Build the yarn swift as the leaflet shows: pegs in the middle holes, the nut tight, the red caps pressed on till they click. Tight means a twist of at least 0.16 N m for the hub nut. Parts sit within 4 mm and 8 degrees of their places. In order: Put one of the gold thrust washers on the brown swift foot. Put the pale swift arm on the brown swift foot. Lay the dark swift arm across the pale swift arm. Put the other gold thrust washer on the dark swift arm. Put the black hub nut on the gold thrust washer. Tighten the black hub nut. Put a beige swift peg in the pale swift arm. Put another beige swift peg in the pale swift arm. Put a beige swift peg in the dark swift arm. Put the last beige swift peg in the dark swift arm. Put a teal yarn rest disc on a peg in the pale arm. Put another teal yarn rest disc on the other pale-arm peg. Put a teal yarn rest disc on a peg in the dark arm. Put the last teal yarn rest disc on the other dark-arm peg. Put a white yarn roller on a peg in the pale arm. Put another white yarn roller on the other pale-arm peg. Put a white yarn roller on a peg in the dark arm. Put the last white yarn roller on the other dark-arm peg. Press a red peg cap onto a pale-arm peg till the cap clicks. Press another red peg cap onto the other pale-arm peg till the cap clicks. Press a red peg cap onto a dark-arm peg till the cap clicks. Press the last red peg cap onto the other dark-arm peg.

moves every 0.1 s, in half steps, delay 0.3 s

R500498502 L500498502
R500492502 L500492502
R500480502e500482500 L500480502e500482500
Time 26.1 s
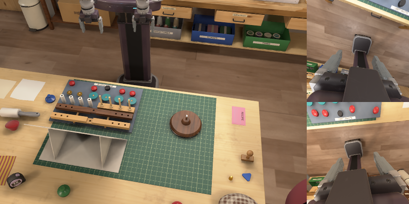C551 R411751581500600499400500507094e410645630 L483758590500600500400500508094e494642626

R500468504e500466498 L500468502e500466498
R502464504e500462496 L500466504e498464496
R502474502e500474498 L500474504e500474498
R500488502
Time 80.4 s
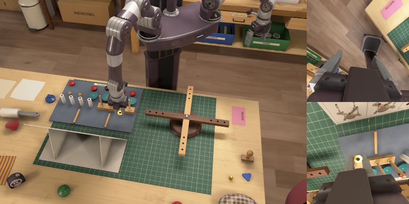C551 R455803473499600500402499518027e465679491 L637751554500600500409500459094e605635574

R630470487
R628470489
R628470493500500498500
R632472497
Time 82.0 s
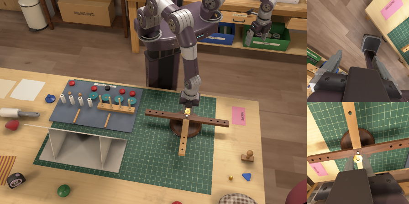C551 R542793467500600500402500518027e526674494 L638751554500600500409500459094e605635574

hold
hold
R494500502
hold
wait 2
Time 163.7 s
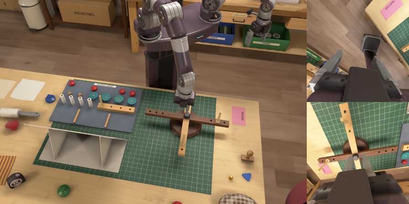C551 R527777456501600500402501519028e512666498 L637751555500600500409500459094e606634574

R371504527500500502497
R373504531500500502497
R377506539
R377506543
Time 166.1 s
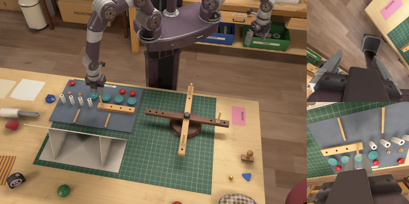C551 R422792498500600500402500518025e447672516 L637751555500600500409500459094e606634573

R502500502
R504500502
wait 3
R500506502
R500516504
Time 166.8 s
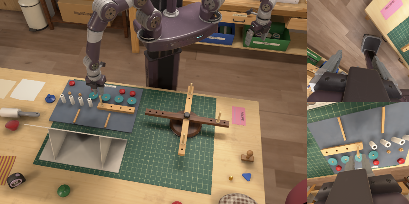C551 R423792498500600500402500518025e447672516 L637751555500600500409500459094e606634574

R500532504
R502546504
R502552502
R502550502498500500500
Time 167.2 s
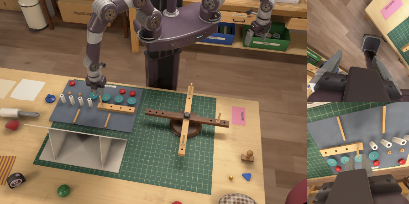C551 R423794499500600500402500518025e446673516 L637751555500600500409500459094e606634573

R502542502
R502532502
R500522500
R500512500500500500475
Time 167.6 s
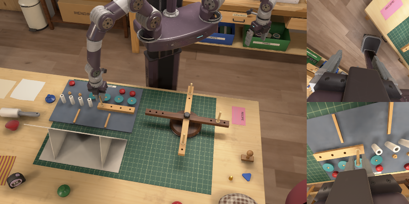C551 R423806499500600500402500518025e443682514 L637751554500600500409500459094e606634574

R502504502
hold
hold
R502500502
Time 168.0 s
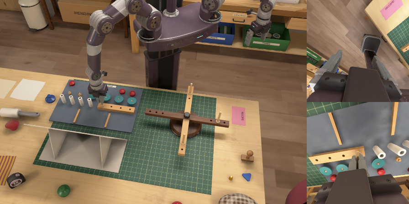C551 R422810499500600500402500518009e441687513 L637751554500600500409500459094e606634574

R502494502
R502484502
R502466502
R506454498
R522448489
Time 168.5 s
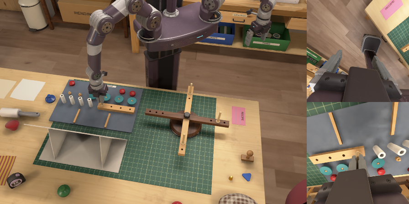C551 R423809499500600500402500518009e441687513 L637751554500600500409500459094e606634573

R543446477
R567450464500500500500
R585458454
R599464451
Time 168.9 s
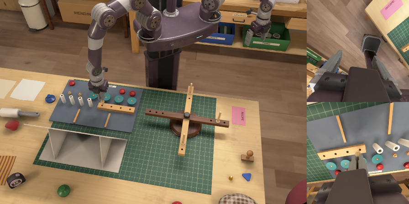C551 R426800497500600500402500518009e445679513 L637751555500600500409500459094e606634574

R607464451e577468476
R611464457e580470484
R613462463
R613464469
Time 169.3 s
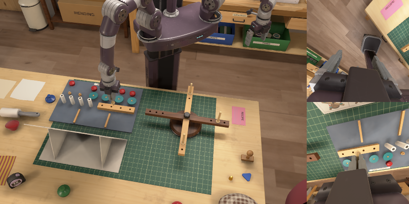C551 R444791487499600500402499518009e458670508 L637751554500600500409500459094e606634574

R615464473500502498500
R617464481
R612466487
R602472491
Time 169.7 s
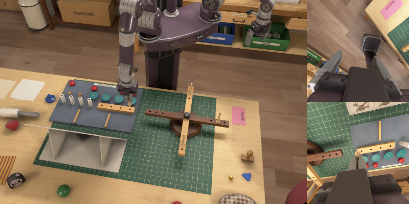C551 R469783479499600500402499518009e476663505 L637751554500600500409500459094e606634574

R590480496
R570496498
R552512497
R530524499
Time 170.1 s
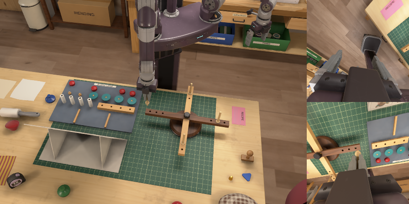C551 R492777476499600500402499519009e491657507 L637751554500600500409500459094e606634574

R512528500
R502522500
R498514502
R498506502
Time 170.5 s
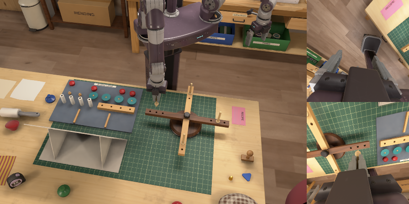C551 R502780476500600500402500519009e498659505 L638751554500600500409500459094e606634574

hold
hold
hold
hold
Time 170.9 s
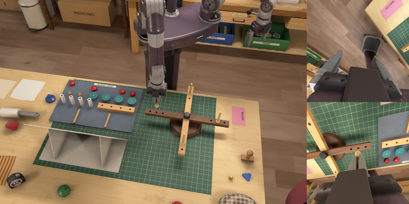C551 R502783475500600500402500519009e499662503 L637751554500600500409500459094e606634574

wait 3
R498506504
R498514504
R498526504
R498534504
R496534504
R496528504
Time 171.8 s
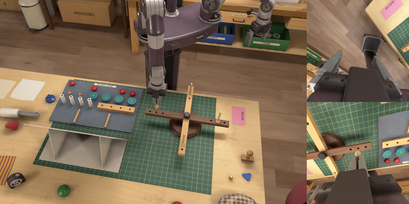C551 R502786476500600500402500519009e499664501 L637751555500600500409500459094e606634574

R498522502
R498520502
R498518500
R498518502
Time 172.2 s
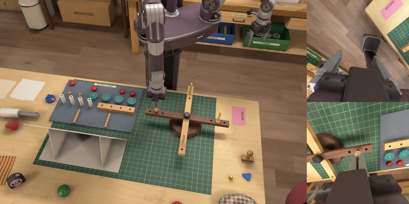C551 R501792476500600500402500519009e499668499 L637751554500600500409500459094e606634574

R500514502
R500510502
hold
hold
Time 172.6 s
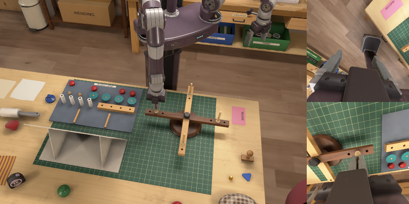C551 R501797476500600500402500519009e499672496 L637751554500600500409500459094e606634574

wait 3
R498498502
hold
hold
R498500504500500500519
hold
R498498502
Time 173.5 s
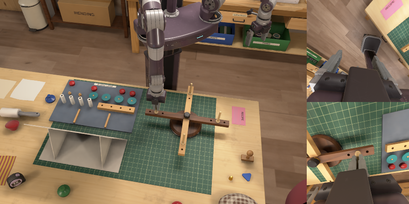C551 R501798476500600500402500519009e499674496 L637751554500600500409500459094e606634574

hold
hold
R500492502
R500480502
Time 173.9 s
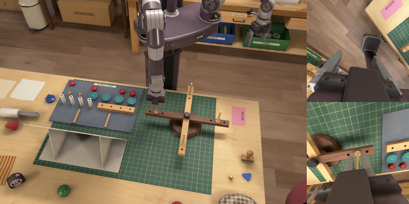C551 R501798476500600500402500519028e499674496 L637751554500600500409500459094e606634574

R498464502
R498450502500500500503
R494438508
R488434514500500500511
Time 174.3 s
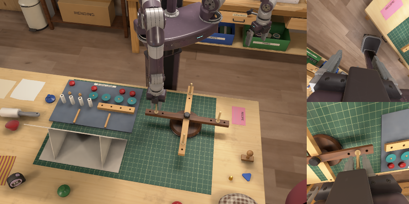C551 R501795476500600500402500519028e499672497 L637751554500600500409500459094e606634574

R471450525
R455472537502500500514
R439490552
R428502564500498500509
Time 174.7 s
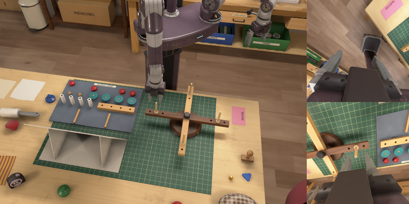C551 R499782478500600499402500519042e497661504 L637751554500600500409500459094e606634574

R418508572
R416508576e443498533
R424506570e445500533
R436506560e451504525
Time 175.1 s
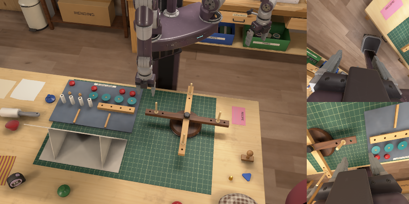C551 R486781489501600499402501518065e489657510 L637751554500600500409500459094e606634574

R449518547e458514513 Le502498500
R461536535502500502503e466532509 Le504500500
R471558523e474556505 Le504500500
R480574517
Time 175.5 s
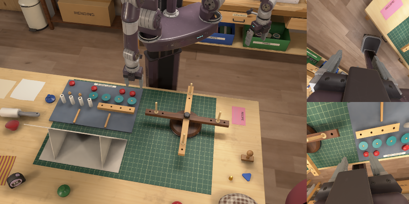C551 R470782503500600499402501518065e477657516 L637751555500600500409500459094e606634574

R488572510e469568471
R494562504e471558463
R498548500e481548471
R500538502e488538484 Le498502502
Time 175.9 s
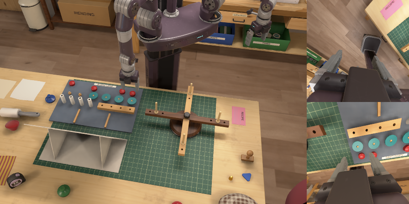C551 R465796508500600500402500518068e470668515 L637751555500600500409500459094e606634574

R500524502
R502514502
hold
hold
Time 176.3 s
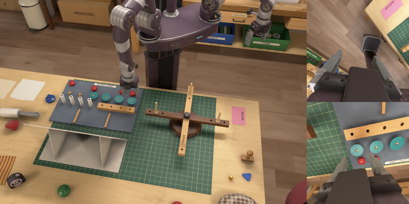C551 R464806508500600500402500518068e465678509 L637751554500600500409500459094e606634574

hold
R500508500
R500520500
R502534498
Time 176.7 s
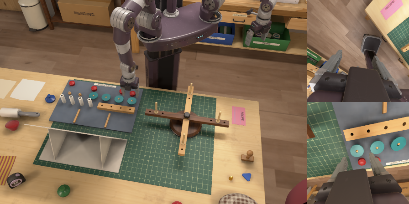C551 R465807508500600500402500518068e465680508 L637751555500600500409500459094e606634574

R502546496
R502546496
R502538498
R502526502
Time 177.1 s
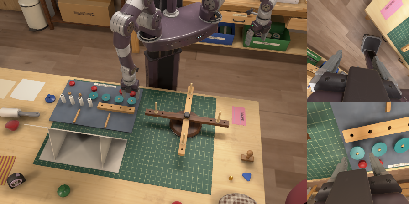C551 R465813507500600500402500518068e465685507 L637751555500600500409500459094e606634574

R500514502498500500493
R500506502
R500500502500498500493
R500498502500500500493
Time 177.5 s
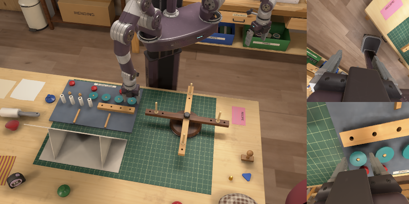C551 R465821507500600500402500518068e464693504 L637751554500600500409500459094e606634574

R500498500500500500493
R500500500500500500493
hold
R500500502500500500493
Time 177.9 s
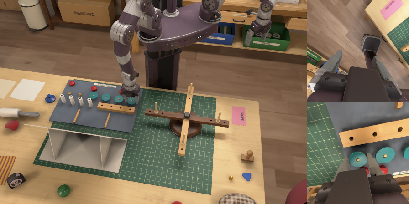C551 R465821507500600500402500518054e464694504 L637751555500600500409500459094e606634574

R500498502
R500490502
R500480500
R500462500
R500444500
R504422498500502498500
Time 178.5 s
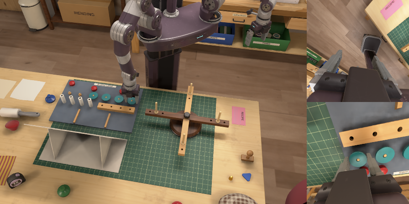C551 R465820507500600500402500517053e464694504 L637751554500600500409500459094e606634574

R508408492500506498500
R517396480502512500500e530398503 Le502500500
R527392467502520500500e536396487 Le502500502
R541412451502530500500e548416483 Le500500502
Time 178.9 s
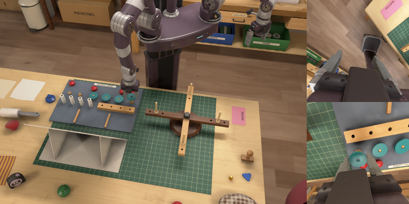C551 R465809506500600499402500518053e466682507 L637751554500600500409500459094e606634574

R552438435502538498500e555444473 Le498500504
R562458420502546498500e561464462 Le496500502
R571466406500552500500e569476470 Le496500500
R577468400498556502500
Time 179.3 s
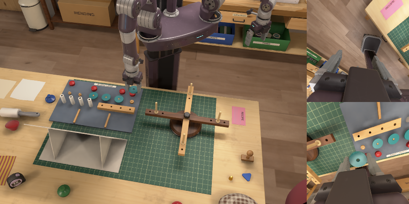C551 R472787499499600499405499533053e475661506 L637751555500600500409500459094e606634573

R583468402498558500500
R583470402498558498500
R583470402498558498500
R581472402498556498500
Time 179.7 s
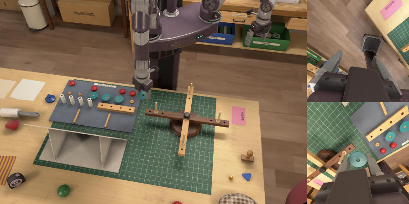C551 R489779478499600500428499569053e492655498 L637751554500600500409500459094e606634574

R581472400498558498500
R581470402498558498500
R579470406498556498500
R570476414498550500500
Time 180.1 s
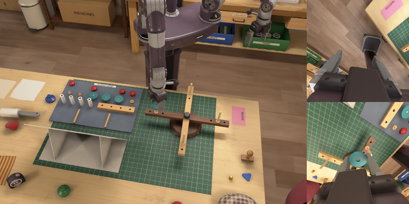C551 R504773460499600500458499591053e500656495 L638751554500600500409500459094e606634574

R562484424498544500500
R550498439498536500500
R537510455498528498500
R523522473498516498500
